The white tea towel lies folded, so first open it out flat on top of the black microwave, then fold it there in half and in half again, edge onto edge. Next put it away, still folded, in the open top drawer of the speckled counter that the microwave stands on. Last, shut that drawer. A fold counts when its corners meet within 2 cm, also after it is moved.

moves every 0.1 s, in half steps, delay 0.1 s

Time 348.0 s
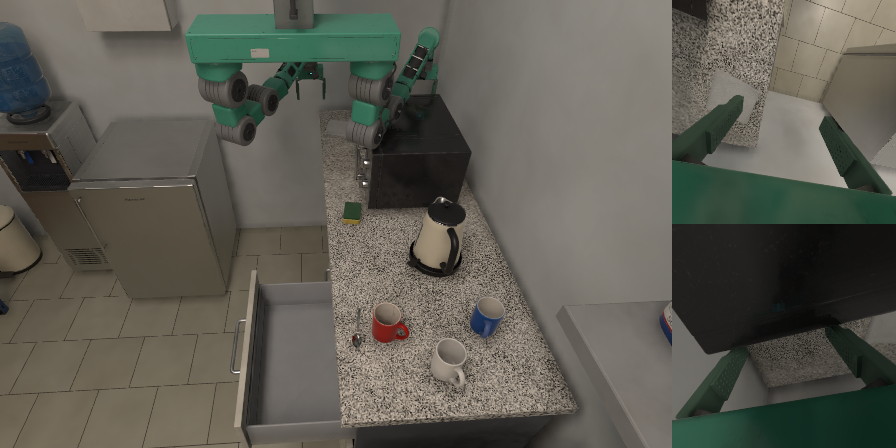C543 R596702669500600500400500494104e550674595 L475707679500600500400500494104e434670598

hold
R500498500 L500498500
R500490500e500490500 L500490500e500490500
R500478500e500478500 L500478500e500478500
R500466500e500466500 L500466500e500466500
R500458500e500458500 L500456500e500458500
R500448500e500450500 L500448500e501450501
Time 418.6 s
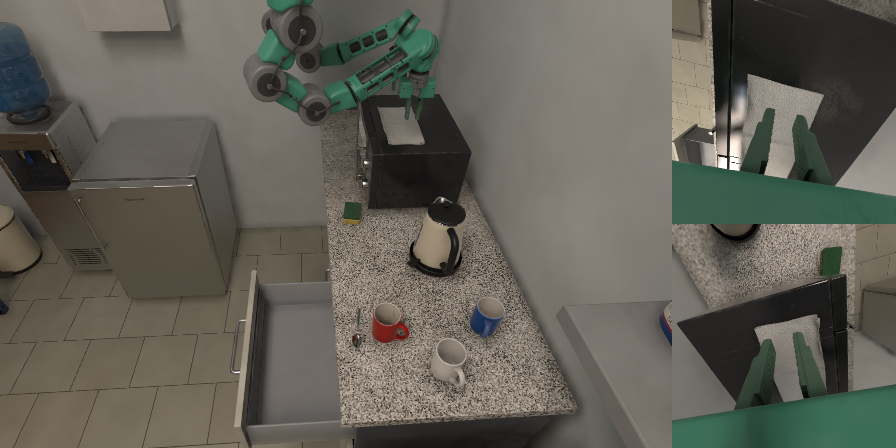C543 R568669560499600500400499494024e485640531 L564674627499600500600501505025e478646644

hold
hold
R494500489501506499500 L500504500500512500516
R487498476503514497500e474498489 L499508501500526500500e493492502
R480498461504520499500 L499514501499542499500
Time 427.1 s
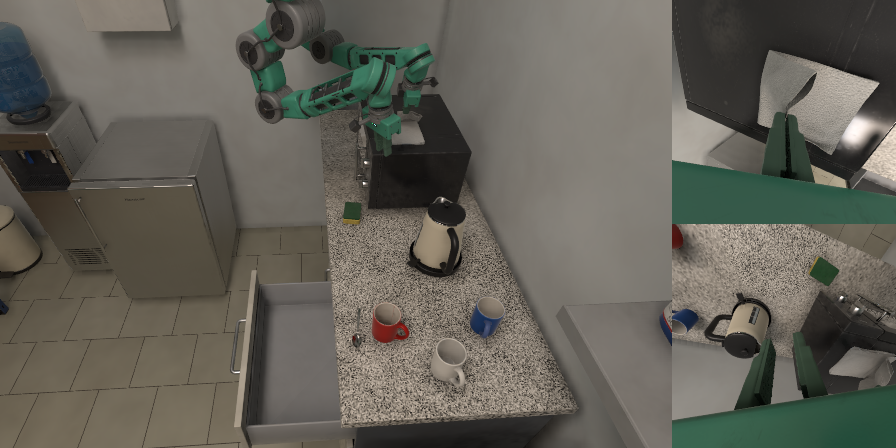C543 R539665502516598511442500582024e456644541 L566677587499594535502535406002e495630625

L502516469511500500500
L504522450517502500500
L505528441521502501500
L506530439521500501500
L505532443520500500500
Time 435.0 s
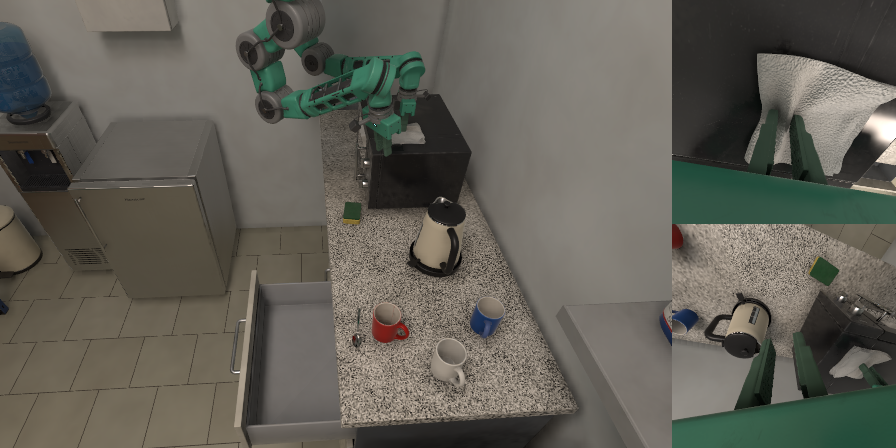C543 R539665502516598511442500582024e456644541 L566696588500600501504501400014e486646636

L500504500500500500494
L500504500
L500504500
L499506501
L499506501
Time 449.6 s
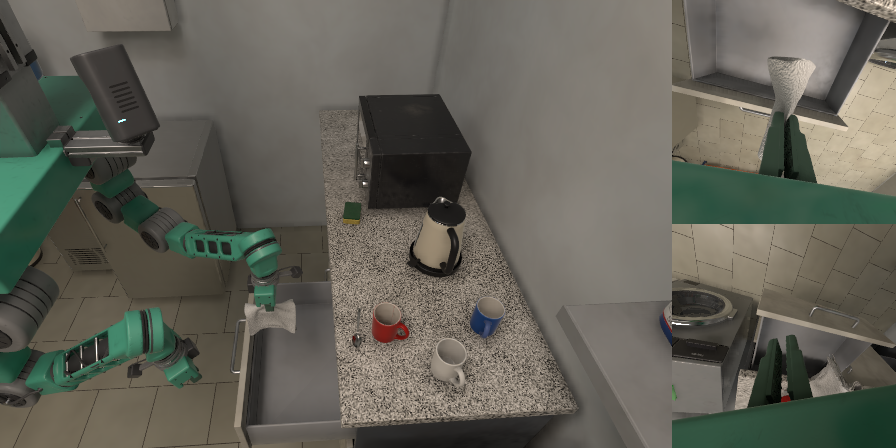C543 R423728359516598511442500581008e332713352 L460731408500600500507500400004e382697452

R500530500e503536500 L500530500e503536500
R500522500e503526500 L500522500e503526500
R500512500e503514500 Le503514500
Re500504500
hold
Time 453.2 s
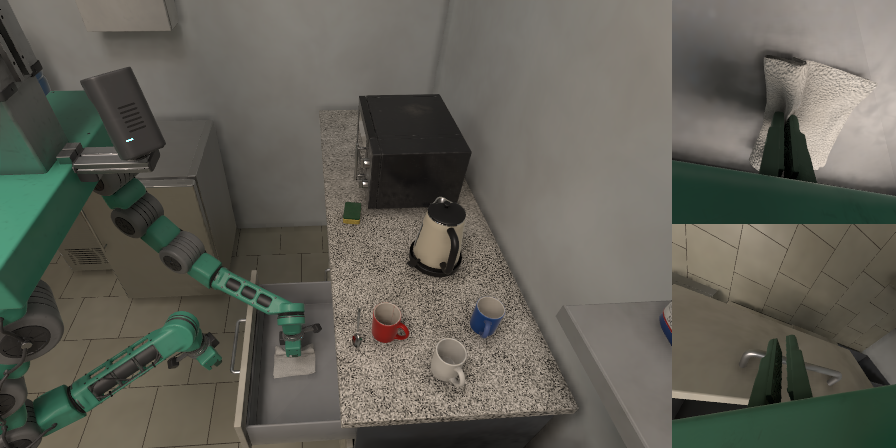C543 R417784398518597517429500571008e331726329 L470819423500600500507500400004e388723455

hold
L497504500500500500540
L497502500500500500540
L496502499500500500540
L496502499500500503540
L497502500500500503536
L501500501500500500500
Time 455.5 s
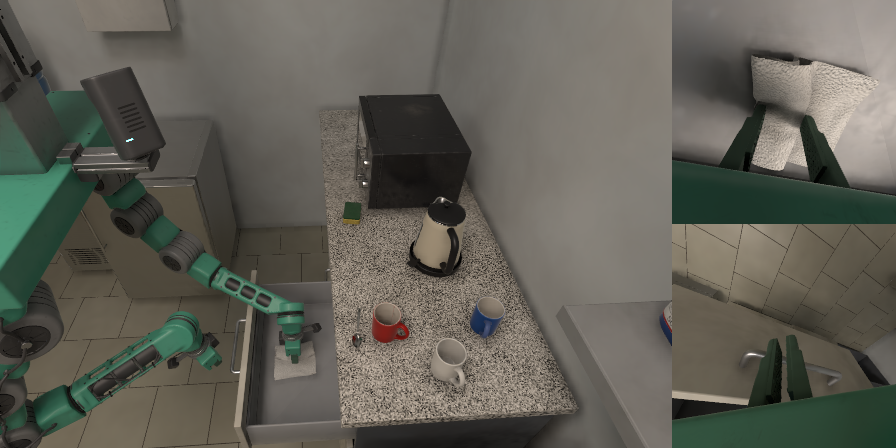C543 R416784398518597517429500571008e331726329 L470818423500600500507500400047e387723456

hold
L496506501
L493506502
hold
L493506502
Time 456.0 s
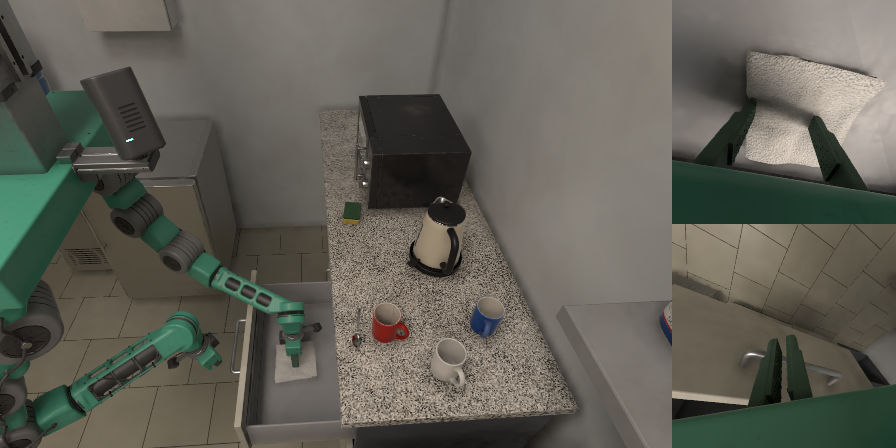C543 R417784398518597517430500571008e331726329 L471818423500600500507500400070e387723456

L493504502
hold
L496502501
hold
hold
L497502500
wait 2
L499480501
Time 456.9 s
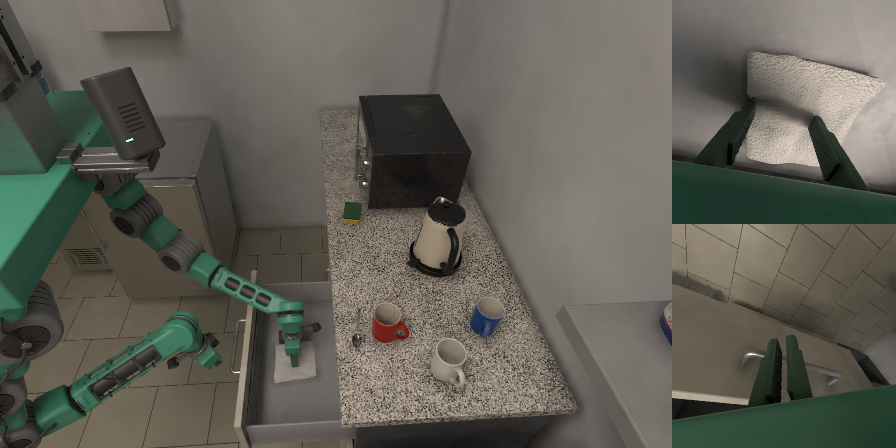C543 R416784398518597517429500571008e331726329 L470818423500600500507500400070e387723456

L497456500
L500426494
L500408486
L500400477
L497406472
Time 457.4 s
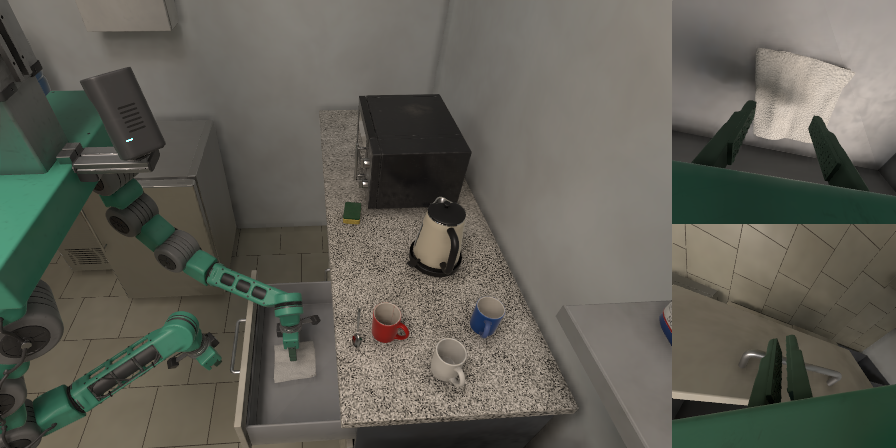C543 R416784398518597517429500571008e331726329 L470803422500600500507500400071e384723457

L495428473
L495448479
L497474489
hold
hold
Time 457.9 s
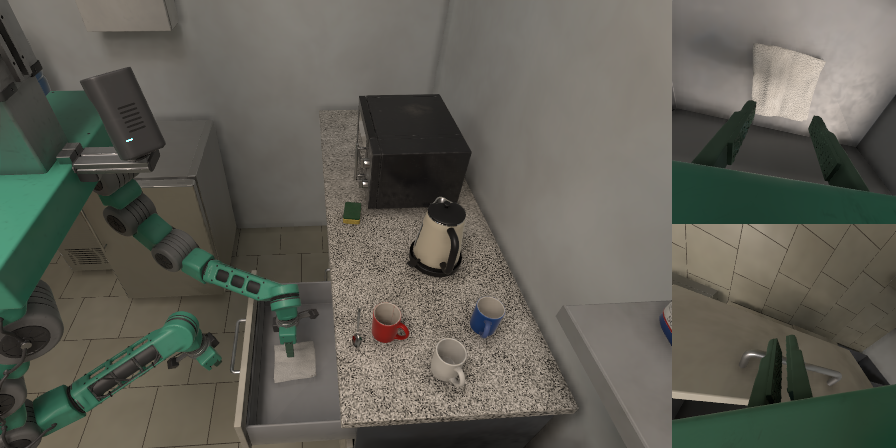C543 R416784398518597517429500571008e331726329 L469789417500600500507500400071e382721456

hold
L503504486500510500500
L502508469500520500500
L502514449500534500500
L503516436500542500500
L502522426500550500500
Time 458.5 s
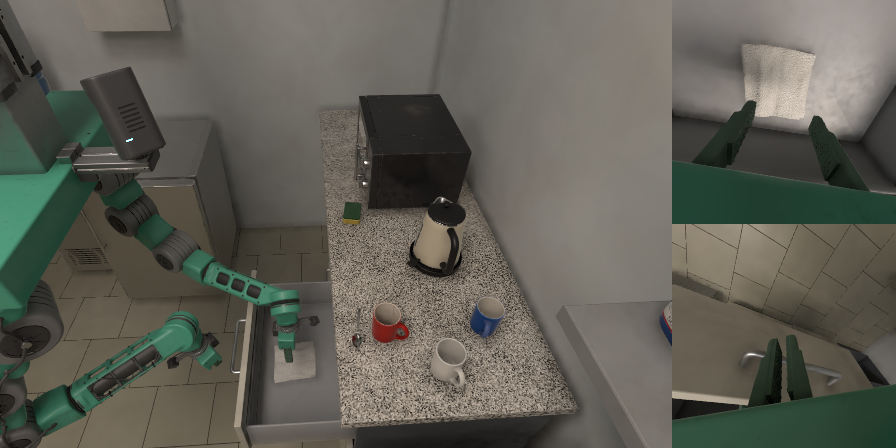C543 R416784398518597517430500571008e331726329 L469791412500600500495500400071e385720453

L503524419500554500500
L503534419500556500500
L502540424499554501500
L502548435497550500500
L501548445499544499500e533468460
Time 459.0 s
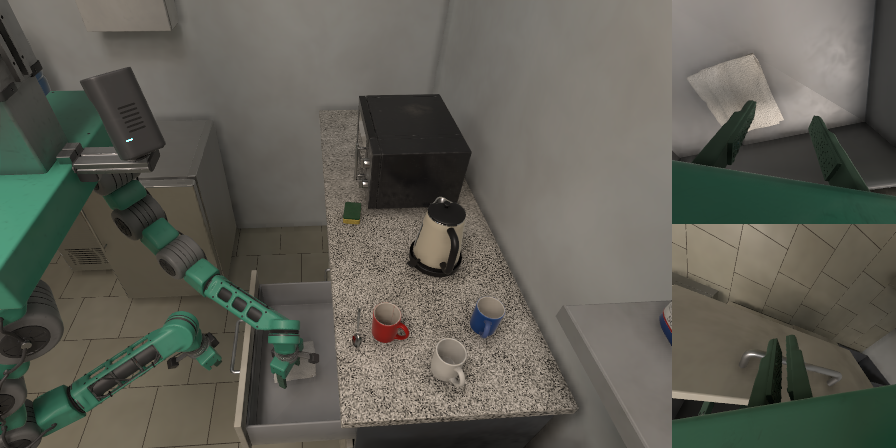C543 R416784398518597517430501571008e331726329 L469798393499600501453500412071e392715443

L499544460499534499500
L501530473499524499500
L501518487
L501506496500504500500
hold
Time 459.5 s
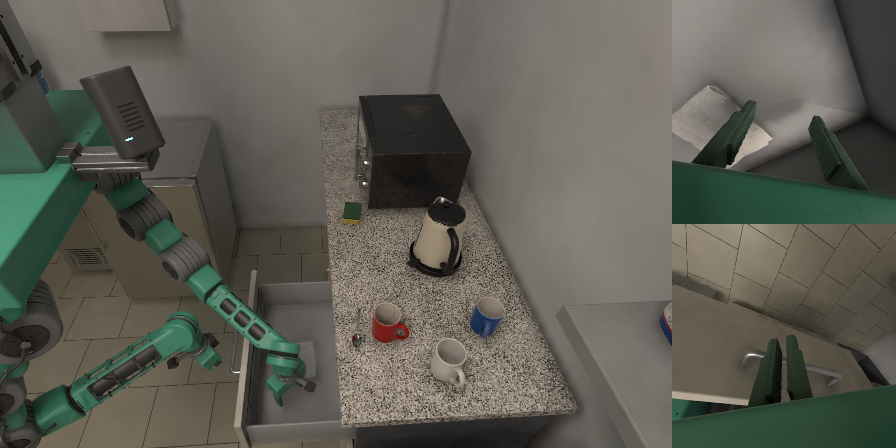C543 R416784398518597517430500571008e331725329 L470807384500600500432500427071e398709436

hold
hold
hold
L500480503500498500500
L500458508500494500500
L502432513499490499500
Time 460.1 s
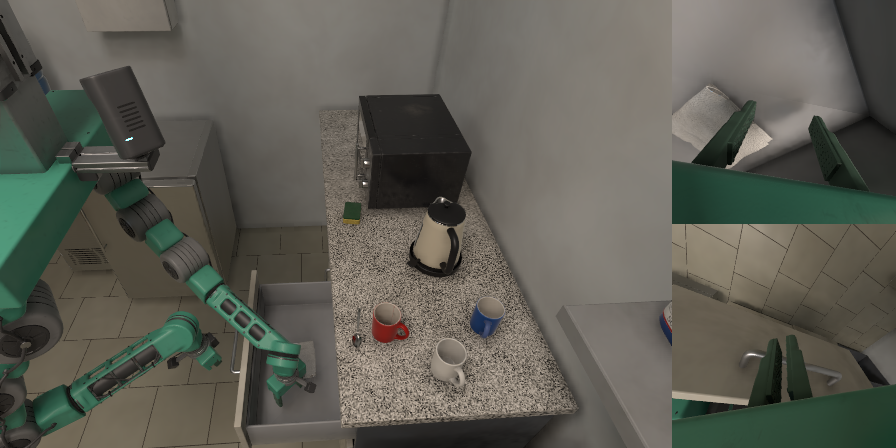C543 R416784398518597517430500571008e331725329 L470806384499600501432500427071e398709436

L499418518500488500500
L499402524500486500500
L500398534500484500500
L498404554500480500500
L495416571501478501500
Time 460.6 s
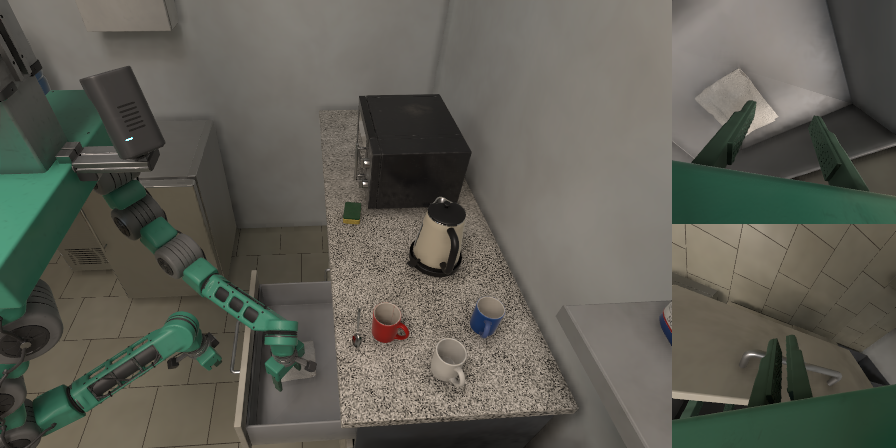C543 R416784398518597517429500571008e331725329 L470786389501600500440500420071e392712442

L493436588501474501500
R501502501 L494452598501472501500
R513510510501500499500 L493464608501472501500
R524520521503498497500 L492470609501472501500
R536526526506498494500 L493472610501472501500
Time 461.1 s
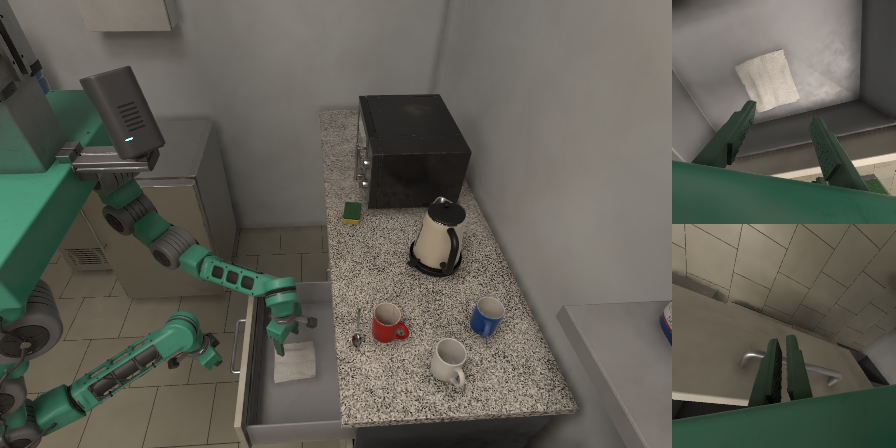C543 R417785399518597518429500571008e332726329 L469770410501600500458500409071e384714453

R541528526506500494500 L493474610501472501500
R551522522506504494500 L493476602501474501500
R570514520506506494500 L493478593501478501500
R588506519506508494500 L500480575500482500500
R596500518504508493500 L501486554500488500500
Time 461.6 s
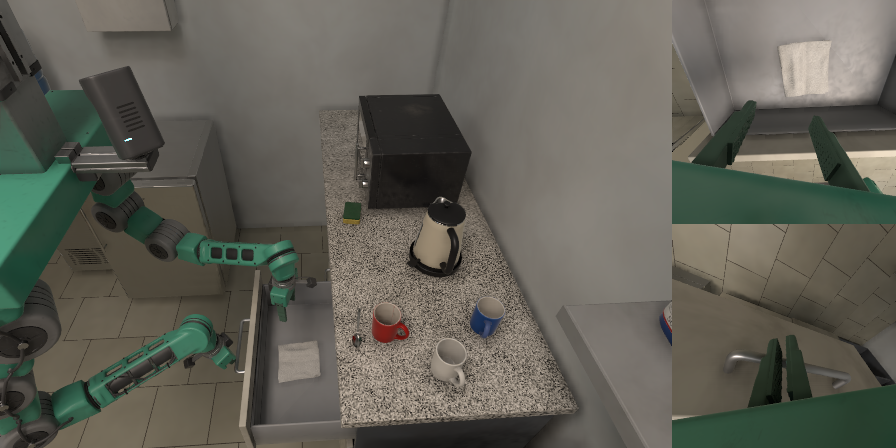C543 R427791404521595521430500572008e337730335 L467764435500600500479500402071e377716462

R599498516504510493500 L502492530501492501500
R598498514504510493500
R598498514504510493500
R598496514504508493500
R598496514506510491500
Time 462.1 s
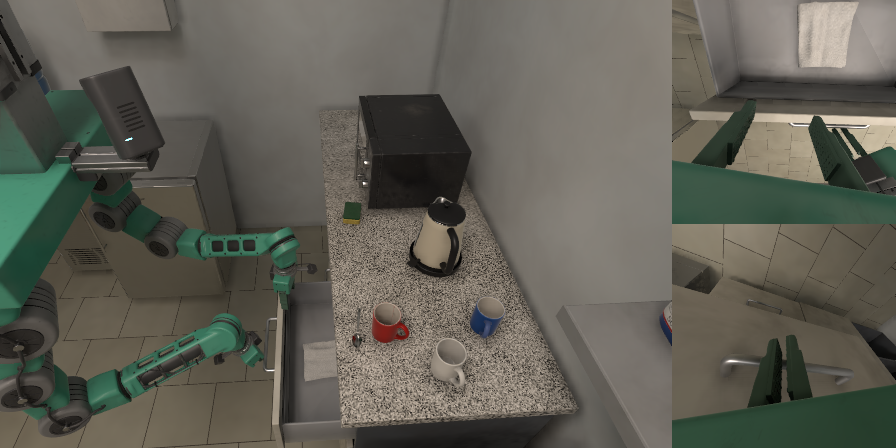C543 R450791407527594523436500577008e350734346 L467762442500600500485500401071e376716464

R596496516506510491500
R598496514504510493500
R595498514504508493500 L501500501
R595498514504508493500
R594498513504510493500
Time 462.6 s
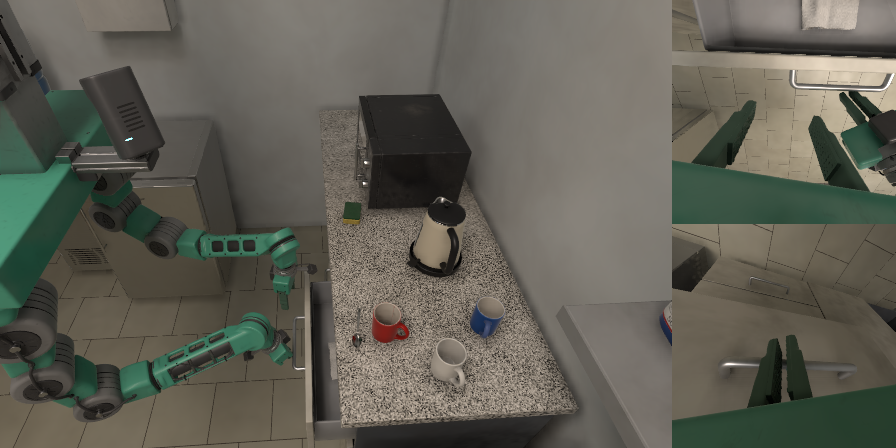C543 R472791410534591524442500582008e366735354 L467762442500600500485500401071e376716464

R594496513504510493500
R594496513504510493500
R581496512504508493500
R564496509
R535498507503502497500
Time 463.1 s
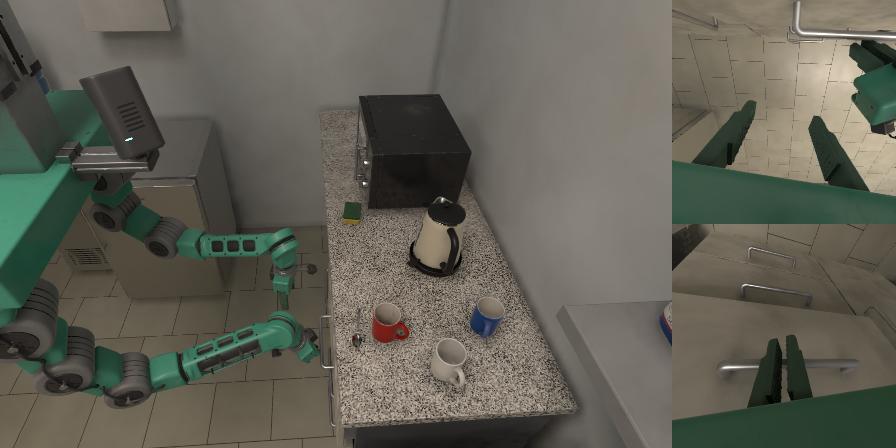C543 R493792412540588524449500586008e381732361 L467762442500600500485500401071e376716464

hold
R499504499
hold
hold
R483492495500500500540
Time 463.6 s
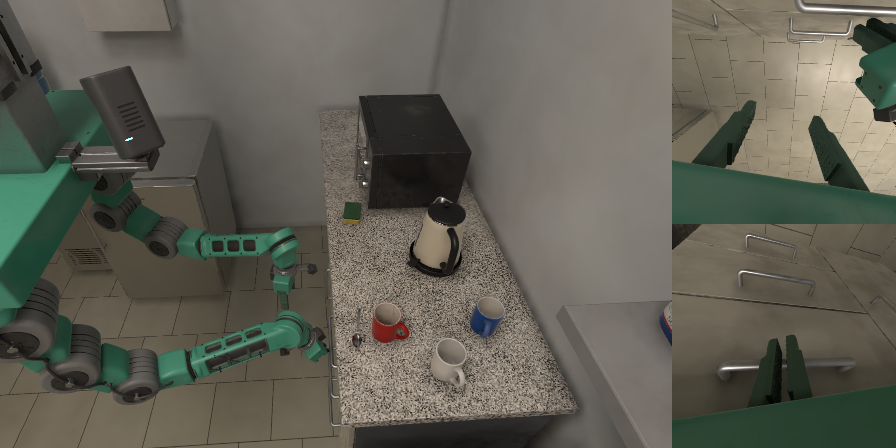C543 R498791413541588524450499587008e384731362 L467762442500600500485500401071e376716464

R462484488500500500540
R435476478500500500540
R419472471499500501540
R409464470500500500540
R405460469500500500540
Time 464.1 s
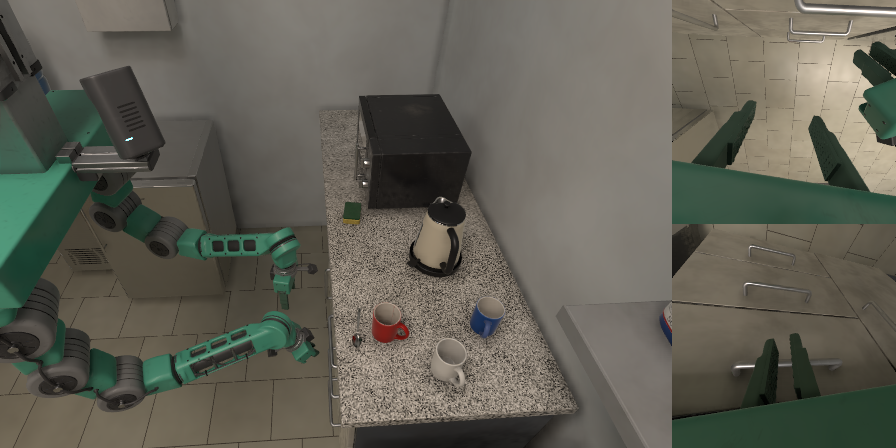C543 R488787410542588524450500587021e374733358 L467762442500600500485500401071e376716464

R406462470500500500540
R416466471
R435474478
R455480484
R474490492
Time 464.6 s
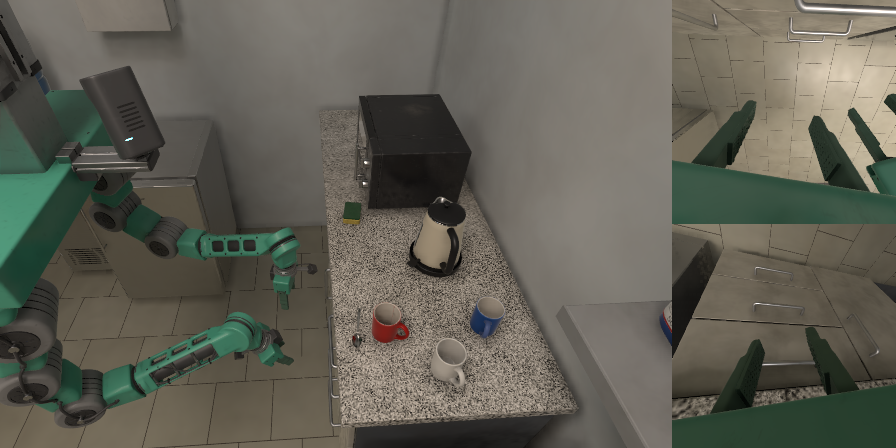C543 R467778403542587524450500587058e355734349 L467762442500600500485500401071e376716464

hold
hold
hold
hold
hold
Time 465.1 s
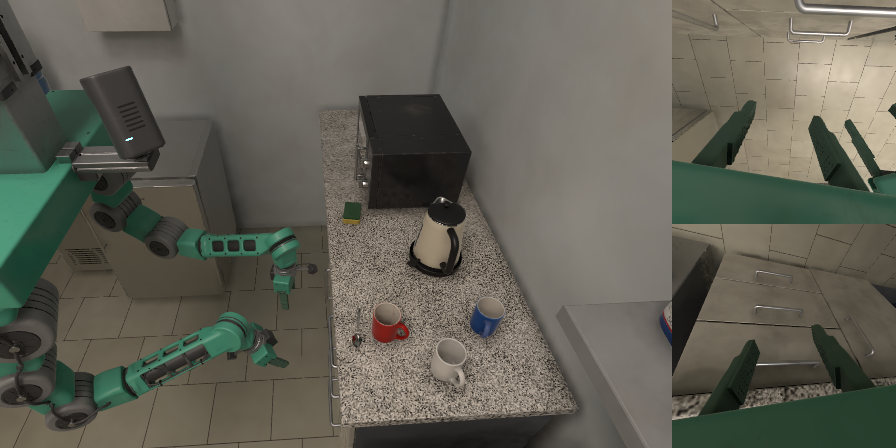C543 R464777402542588524450500587070e352733348 L467762442500600500485500401071e376716464

hold
hold
hold
hold
hold
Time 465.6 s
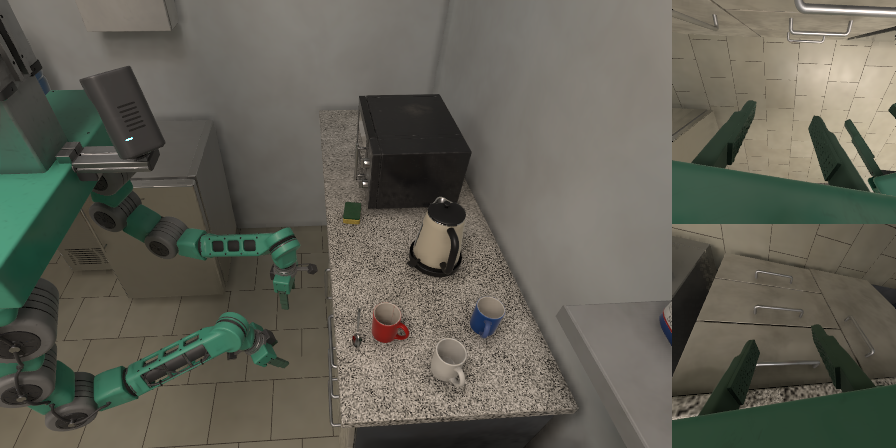C543 R464777402542588524450500587070e352733348 L467762442500600500485500401071e376716464

hold
hold
hold
hold
hold
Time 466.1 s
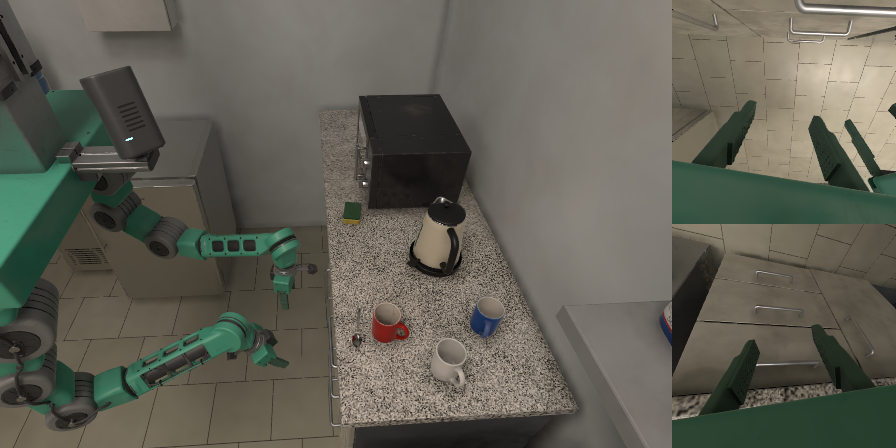C543 R464777402542588524450500587070e352733348 L467762442500600500485500401071e376716464

done
